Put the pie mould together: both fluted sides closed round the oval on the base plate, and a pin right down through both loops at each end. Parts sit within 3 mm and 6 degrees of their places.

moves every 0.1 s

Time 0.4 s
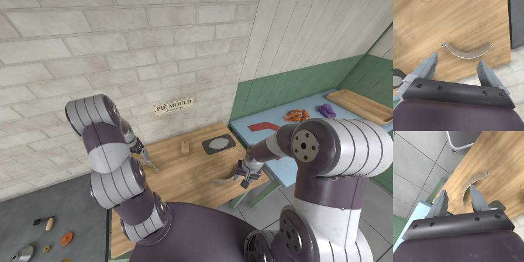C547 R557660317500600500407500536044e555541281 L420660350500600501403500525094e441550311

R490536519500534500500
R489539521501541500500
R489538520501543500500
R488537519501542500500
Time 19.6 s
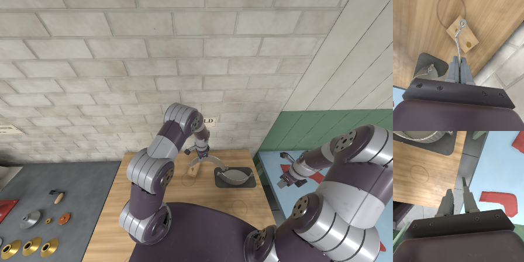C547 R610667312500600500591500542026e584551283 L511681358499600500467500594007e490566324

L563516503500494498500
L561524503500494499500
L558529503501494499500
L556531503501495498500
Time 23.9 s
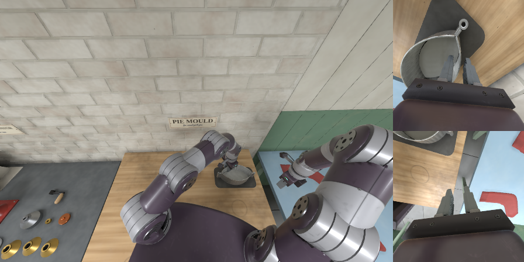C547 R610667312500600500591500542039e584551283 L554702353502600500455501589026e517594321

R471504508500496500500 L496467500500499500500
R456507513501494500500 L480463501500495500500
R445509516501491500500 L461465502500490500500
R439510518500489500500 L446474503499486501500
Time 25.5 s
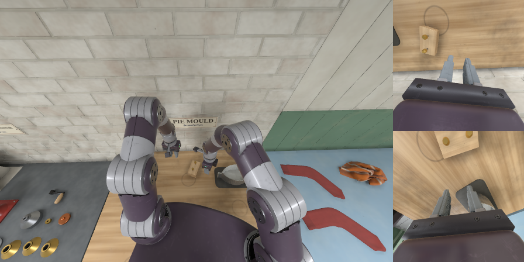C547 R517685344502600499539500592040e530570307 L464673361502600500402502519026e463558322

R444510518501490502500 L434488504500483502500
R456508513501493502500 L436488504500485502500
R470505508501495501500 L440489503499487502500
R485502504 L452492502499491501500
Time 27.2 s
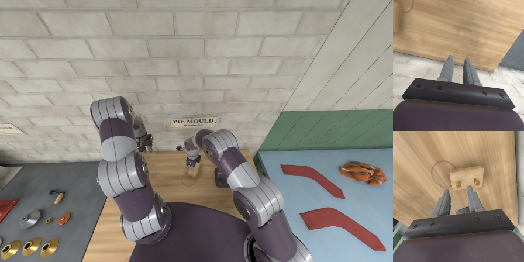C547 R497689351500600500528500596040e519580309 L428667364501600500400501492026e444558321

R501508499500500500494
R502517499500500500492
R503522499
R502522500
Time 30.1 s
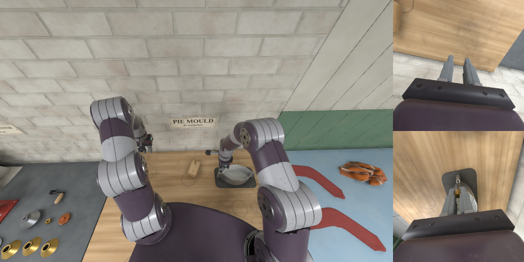C547 R539682344500600500501500600013e544565307 L428667364501600500400501492026e444558321

R501500498
hold
hold
hold
R502499499
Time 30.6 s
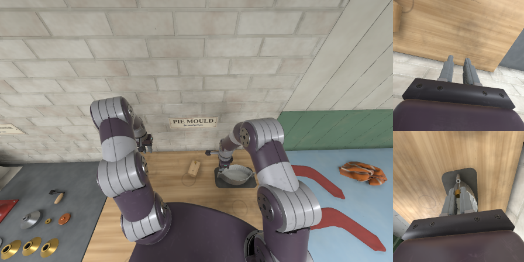C547 R539683344500600500501500600013e544566307 L428667364501600500400501492026e444558321

hold
hold
hold
R500504499500500501500
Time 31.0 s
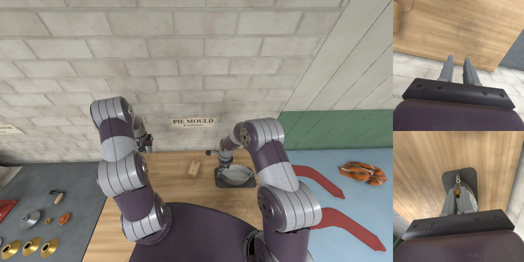C547 R539683344500600500501500600013e544566307 L428667364501600500400501492026e444558321

R500508499
R501508499500500501500
R501506499
R500507498
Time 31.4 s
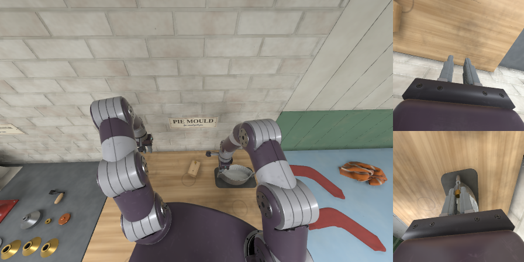C547 R539686344499600500501500600013e545568309 L428667364501600500400501492026e444558321

R500509498
R501511499
R501514499
R501516499
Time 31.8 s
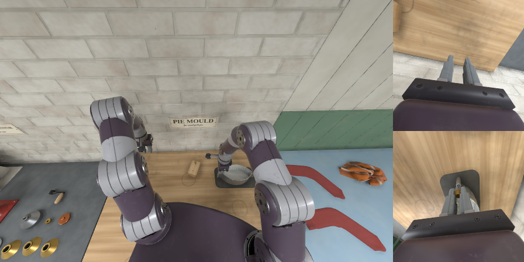C547 R539692344499600499501501600013e544572311 L428667364501600500400501492026e444558321

R500516499
R500515499
R501513499
R501509499
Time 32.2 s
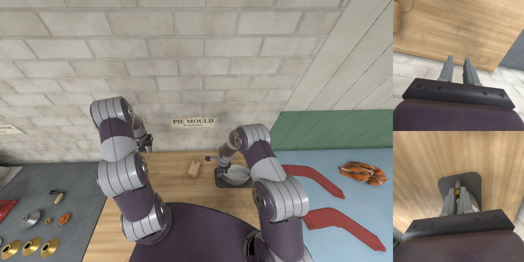C547 R539699344499600500501500600013e544577314 L428667364501600500400501492026e444558321

R501506499
hold
hold
hold
R501499499
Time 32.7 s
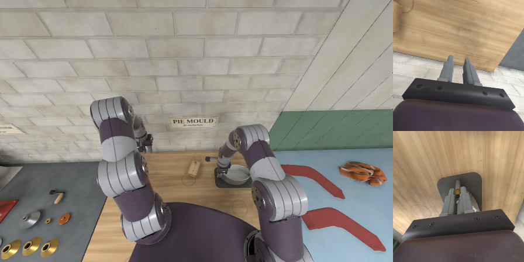C547 R539699344499600500501500600013e544579315 L428667364501600500400501492026e444558321

hold
hold
hold
R500499499500500500513
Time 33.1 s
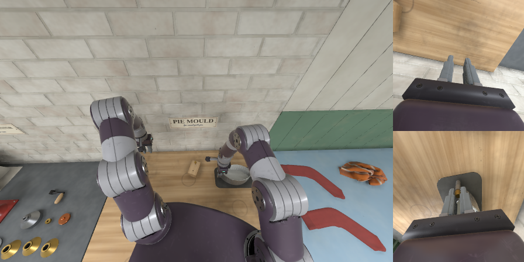C547 R539699344499600500501500600013e544579314 L428667364501600500400501492026e444558321

hold
hold
R501500499
R501499499
R501490499
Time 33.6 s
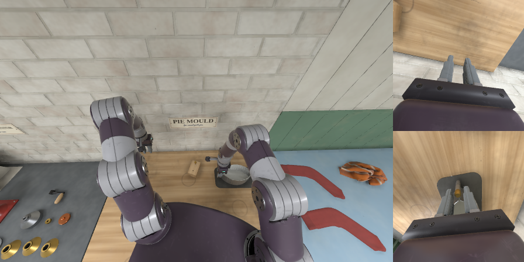C547 R539699344499600499501501600026e544579314 L428667364501600500400501492026e444558321

R500478499500500500514
R487474505
R470476513
R456486521500501500500
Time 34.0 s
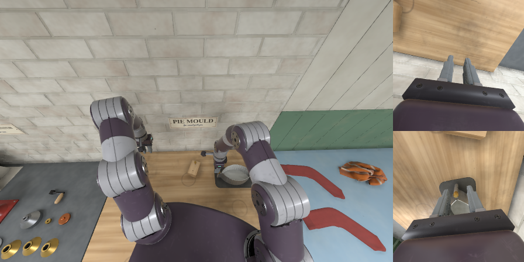C547 R531689348499600500501500600040e540573311 L428667364500600500400500492026e443558321

R447498526
R444505527500501500500
R446506527
R456504521501500500500
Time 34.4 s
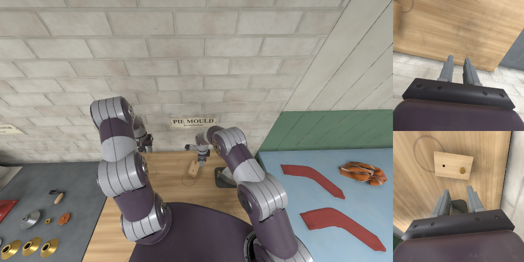C547 R508691360500600499502501600040e528582314 L428667364501600500400501492026e444558320

R468503514
R483502507
R495501502
hold
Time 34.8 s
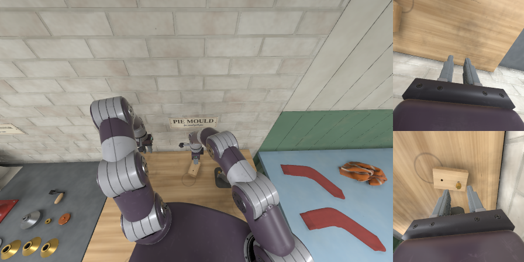C547 R502692363500600500502500600040e523588315 L428667364501600500400501492026e444558321

R501499499
hold
hold
R501511500500500500492
R501522500
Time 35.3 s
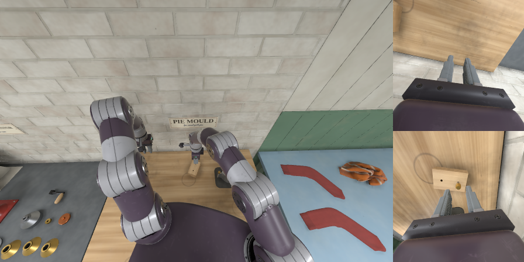C547 R502693363500600500502500600032e523590315 L428667364501600500400501492026e444558321

R502525500
R501520500501500501500
R501511499
R501503498
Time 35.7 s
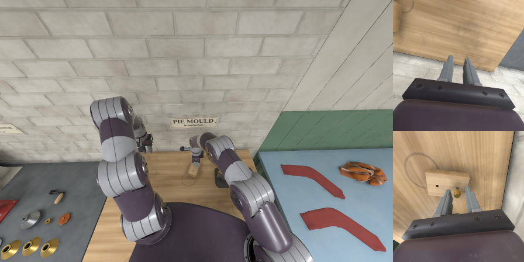C547 R502702363500600500502500600032e522597317 L428667364501600500400501492026e444558320

hold
R501499499500500500468
R501499499
hold
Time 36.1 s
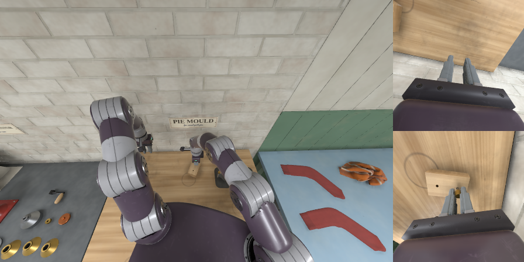C547 R502702364500600500502500600013e522597317 L428667364501600500400501492026e444558321

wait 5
R500498499
hold
hold
hold
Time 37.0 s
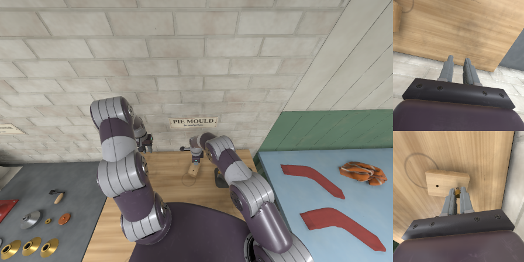C547 R502702364500600500502500600013e522597317 L428667364501600500400501492026e444558321

R500489499
R500479499
R501471498
R503469497
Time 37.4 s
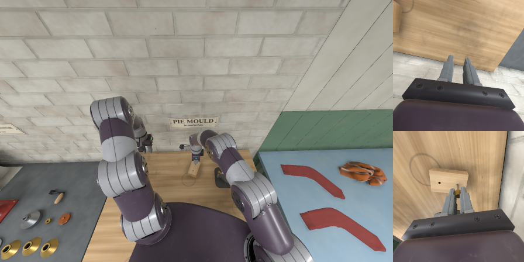C547 R502695364499600500502500600013e523591315 L428667364501600500400501492026e444558320

R516468496
R531469493
R544472490
R553477488
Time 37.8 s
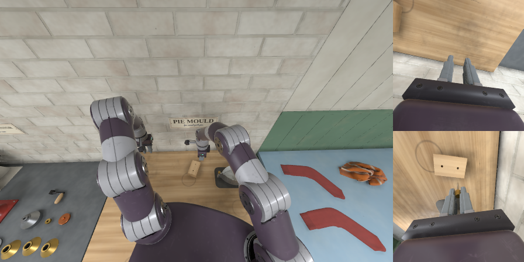C547 R513682361499600501502499600013e530577312 L429667364501600500400501492026e444558321

R558483487
R559489487
R559494487
R560498487
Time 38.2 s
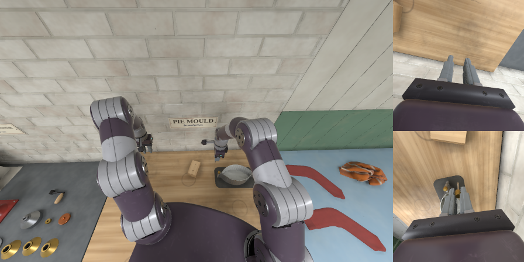C547 R537677356499600500502500600013e544568309 L428667364501600500400501492026e444558321

R560500487
R560500487500500499500
R560500487
R560499487
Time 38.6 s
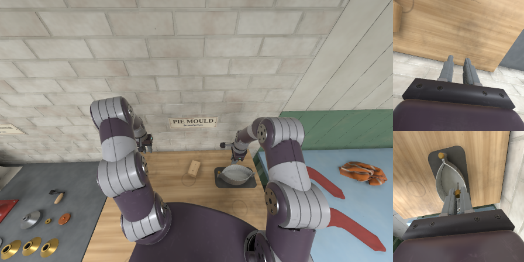C547 R562677351499600501502499600013e558565307 L428667364501600500400501492026e444558321

R561500486
R560500487500499499500
R558502488
R553504489
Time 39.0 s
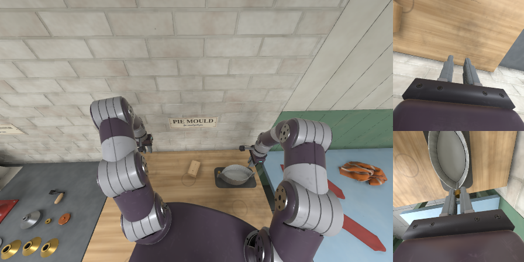C547 R586677346499600501501499600013e573565304 L428667364501600500400501492026e443558321

R536511491
R518517495
R506512498
R501504499
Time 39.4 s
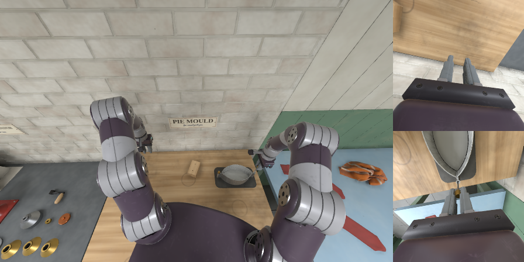C547 R596683343500600500501500600013e579569305 L428667364501600500400500492026e443558321

hold
hold
R502503498
R503507498
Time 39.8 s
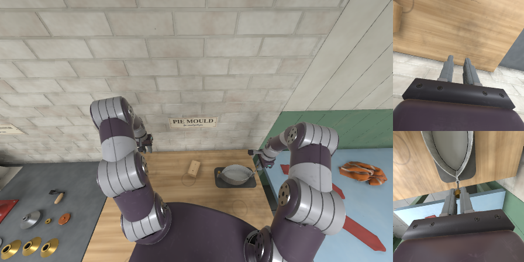C547 R596683343500600501501499600013e579569305 L428667364501600500400501492026e443558321

R502508498501500500500
R501507498
R500507498
R500508499
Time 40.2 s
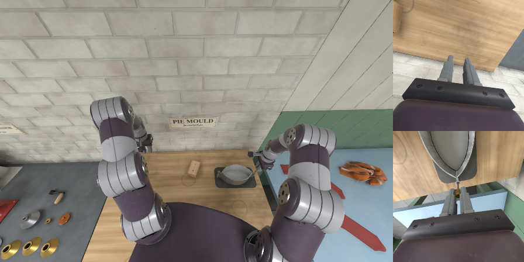C547 R597687343500600501501499600013e580572306 L428667364501600500400501492026e443558321

R500511499
R500514499
R500516499
R500516499
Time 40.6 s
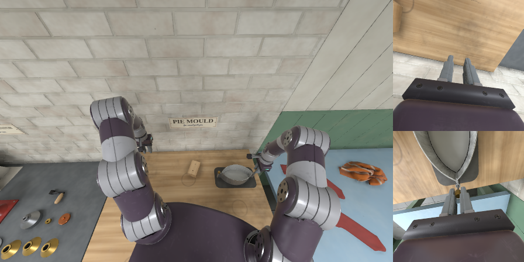C547 R597693343500600501501499600013e581576308 L428667364501600500400501492026e443558321

R500515499
R500514499
R500510499
R500506498
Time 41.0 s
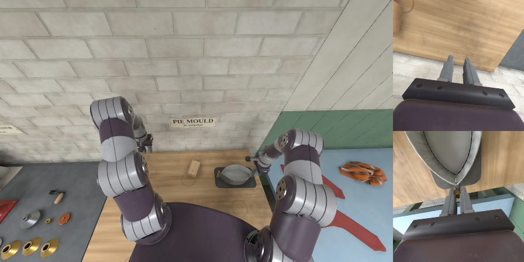C547 R597699343500600501501499600013e582581310 L428667364501600500400501492026e443558321

hold
hold
R500499499
hold
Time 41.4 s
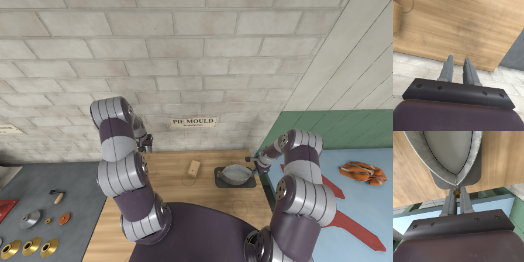C547 R597699343500600501501499600013e582581310 L428667364501600500400501492026e443558321

hold
hold
R500499499500500500513
hold
hold
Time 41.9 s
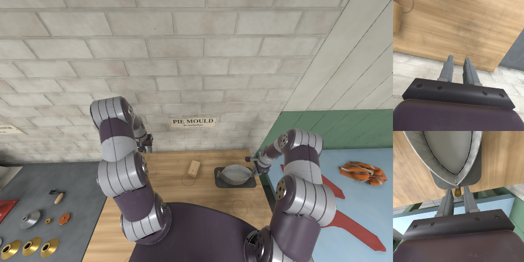C547 R597699343500600501501499600026e582581310 L428667364501600500400501492026e443558321

hold
R500495499
R501485499
R499472496500500500540
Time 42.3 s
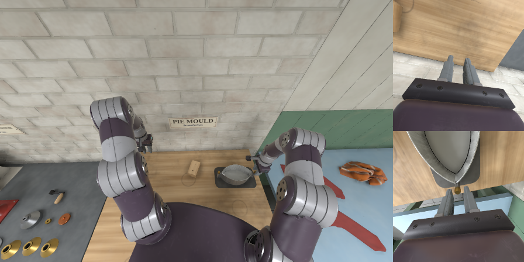C547 R597695343500600501501499600027e581579309 L428667364500600500400500492026e443558321

R496462488500500500540
R492458480500500500529
R489461473
R488468471
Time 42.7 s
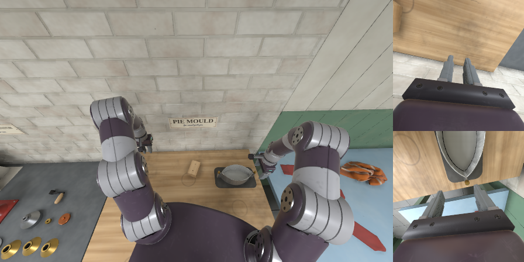C547 R593679335500600502501498600070e578564301 L428667364501600500400501492026e443558321

R491477476
R494486485
R498494493
hold
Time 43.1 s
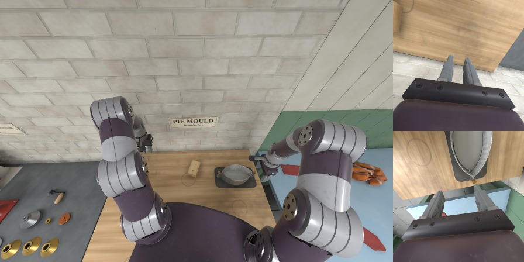C547 R591674330500600501501499600070e575557295 L428667364501600500400501492026e444558321

hold
hold
hold
hold
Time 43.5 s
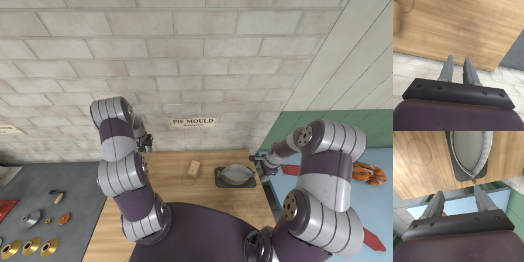C547 R591674330500600501501499600070e575557295 L428667364501600500400501492026e443558321

hold
R500499499
hold
hold
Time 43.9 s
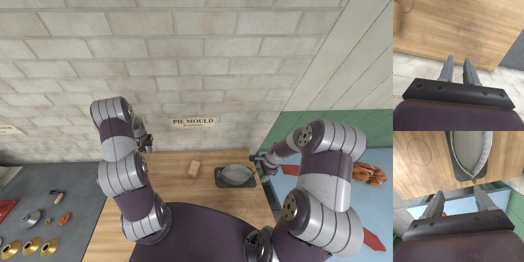C547 R591674330500600501501499600070e575557295 L428667364501600500400501492026e443558321

done
